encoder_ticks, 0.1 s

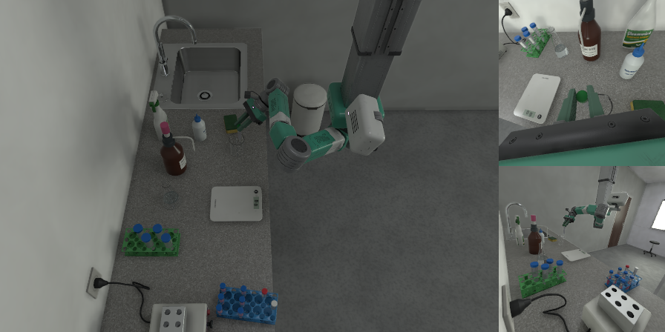R joints 42 111 77 137 -68 -102 69, -60 -436 1131, 29 -70 -65, -92 -38 0, 20. Torso joints 95. Base. Camera 974 -404 2329, -57 1 -82, 1 100 0
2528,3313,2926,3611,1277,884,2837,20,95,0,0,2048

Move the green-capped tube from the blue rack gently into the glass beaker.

2593,3312,2968,3576,1295,880,2813,14,95,0,0,2048
